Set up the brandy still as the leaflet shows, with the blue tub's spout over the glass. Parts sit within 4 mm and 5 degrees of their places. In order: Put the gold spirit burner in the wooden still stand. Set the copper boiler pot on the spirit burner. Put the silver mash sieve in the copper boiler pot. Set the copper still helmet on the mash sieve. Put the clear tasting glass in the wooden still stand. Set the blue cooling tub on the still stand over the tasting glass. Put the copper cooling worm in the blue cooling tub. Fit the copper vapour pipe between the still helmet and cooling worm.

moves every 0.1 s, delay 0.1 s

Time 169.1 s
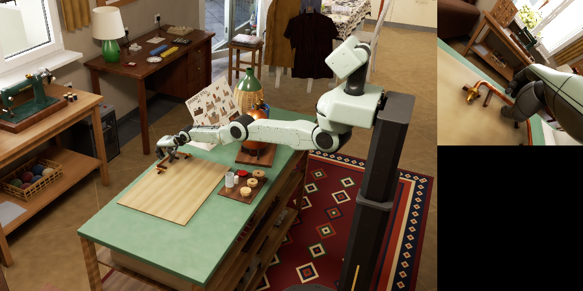C531 R435815737494597523416483551032t520530649i530581650m508582650r487548580e528730664

hold
R499501501
R498500502e500503500
R497499502e502506498
R497497502e502510498
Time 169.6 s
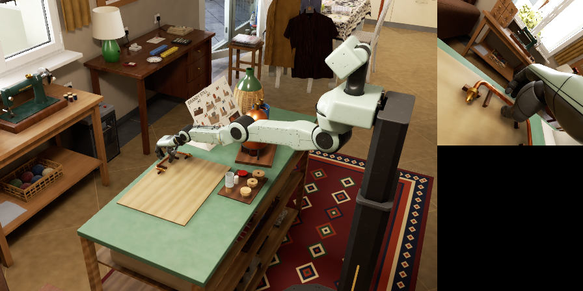C531 R435815737494597523416483551032t520530649i530581650m508582650r487548580e529731664

R498497502e503512497
R499497502501500500500e503515497
R499497501e503516496
R499496500e504515496
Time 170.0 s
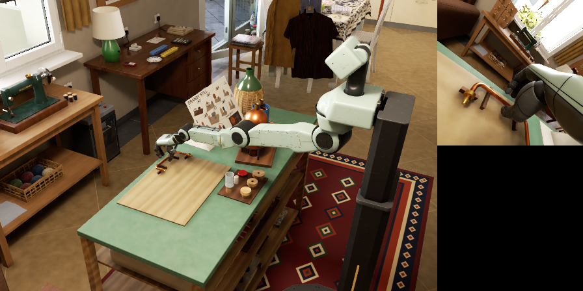C531 R434814738495597523416483551032t520530649i530581650m508582650r487548580e530737662

R500496500e504515496
R501497499e504514496
R501497499e504511497
R501498499e503508498
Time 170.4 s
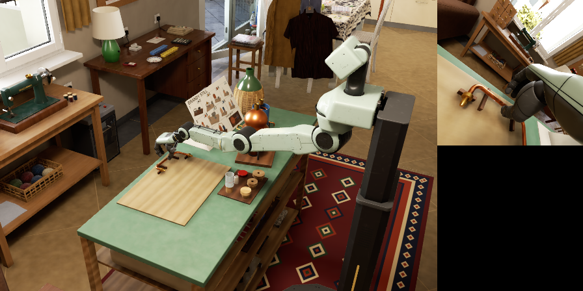C531 R435811737494597524416483551032t520530649i530581650m508582650r487548580e533745660

Re502506498
R500501500
hold
hold
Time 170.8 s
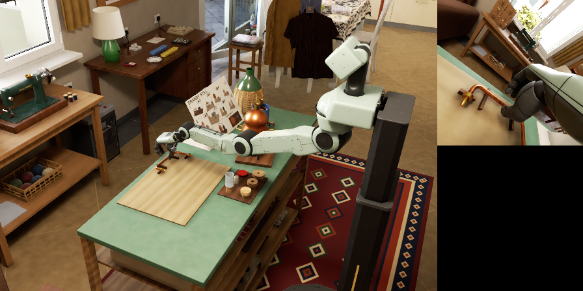C531 R435811737494597524416483551032t520530649i530581650m508582650r487548580e533746660

R500503500
R500509500e500508500
R500516500e500516500
R500517500e500518500
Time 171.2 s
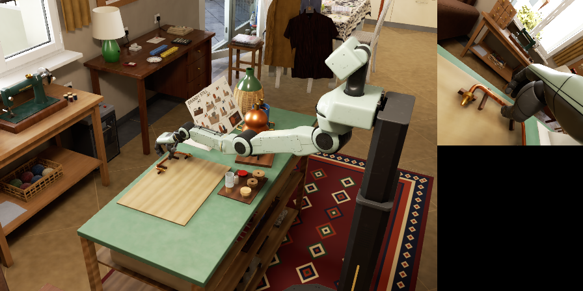C531 R435812737494597524416483551032t520530649i530581650m508582650r487548580e533747660

R499511501e500511500
hold
hold
hold
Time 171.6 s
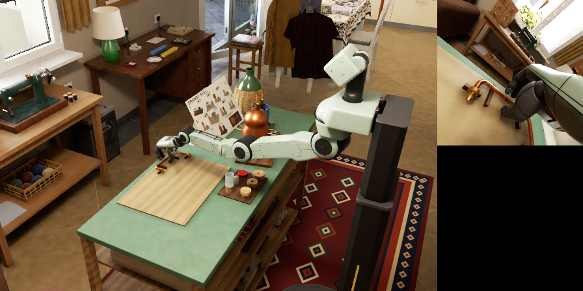C531 R435817737494597524416483551032t520530649i530581650m508582650r487548580e533753660

hold
Rt500501500i500499500m500499500
Rt500505500i500495500m500496500
hold
Rt500505500i500495500m500495500
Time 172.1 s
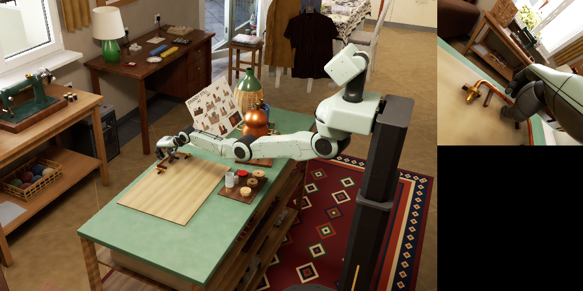C531 R435817737494597524416483551030t520531649i530580650m508581650r487548580e533752660

Rt500504500i500495500m500495500
Rt500504500i500495500
Rt500504500i500495500m500495500
Rt500504500i500495500m500495500
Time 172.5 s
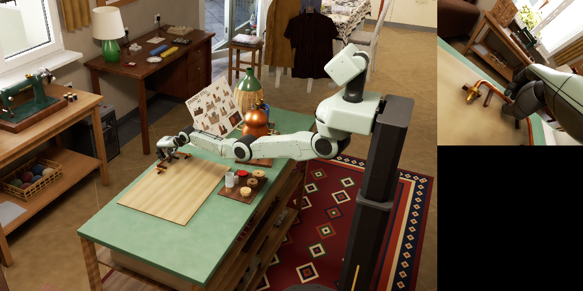C531 R435817737494597524416483551018t520537649i530573650m508575650r487548580e533752660

Rt499504500i500495500m500495500
Rt499504500i500495500m500495500
Rt499500500i500494500m500495500
Ri500499500m500495500
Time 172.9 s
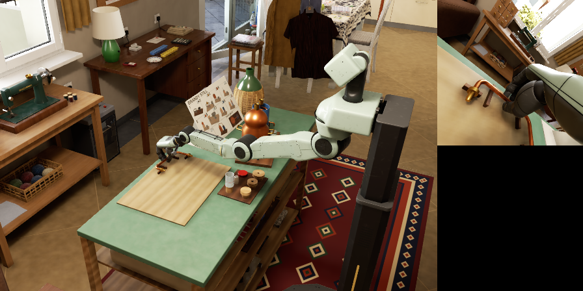C531 R435817737494597524416483551008t519541649i531568651m508569650r487548580e533752660

Rt501508498i499496498m500498499r500500499
Rt502517495i499494497m500497497r500500496
Rt503523492i498491496m499494495
Rt502520493r500500496
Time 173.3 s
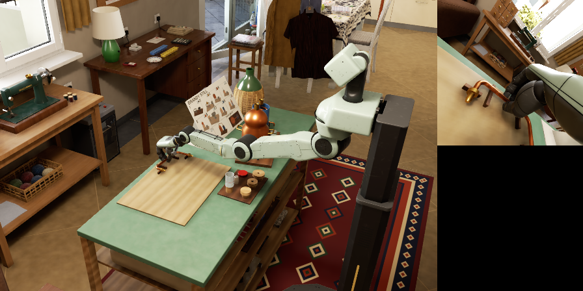C531 R435817737494597524416483551006t520542649i531567650m508568650r487549578e533752660

Ri498490496m499491496r500500497
Rr500500497
Rr500500497
R500499500r500501497
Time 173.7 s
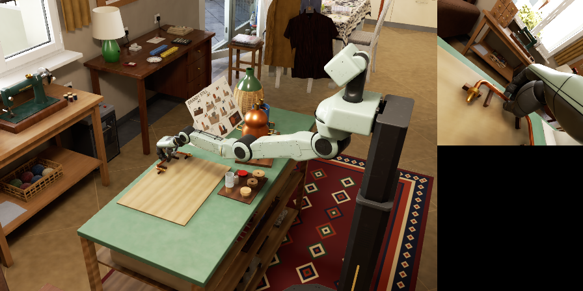C531 R435817737494597524416483551005t519543648i531567650m508568649r487549574e533752660

R500491500
R501481501500500501500r500501497
R507477502501500502500
R513479503501500504500r500501497
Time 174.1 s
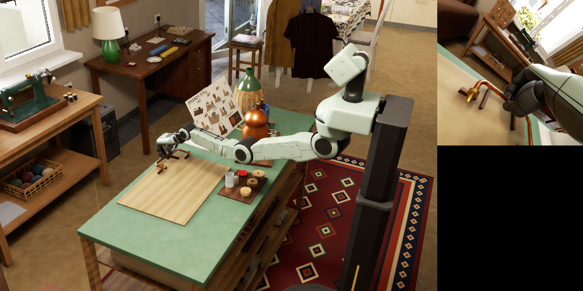C531 R435811738493597524416481551005t519543648i531567650m508567649r487550570e534755659

R516479505502499505500
R520478506502499506500
R524478507502499508500r500501499
R528475507503499509500
